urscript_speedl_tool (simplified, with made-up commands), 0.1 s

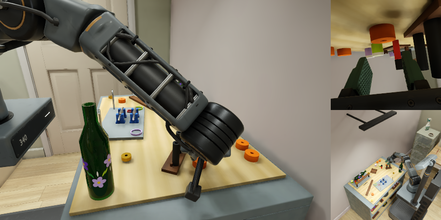R 95 249 386, 13 62 77, -99 0 16, 50. Base. Camera 317, 0 37 93, 100 -1 0

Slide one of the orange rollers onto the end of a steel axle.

speedl(in_tool([0.000, 0.000, 0.000, 0.00, 0.00, 0.00]), a=5)
rq_move(119)
set_base([0.000, 0.000, 0.00])
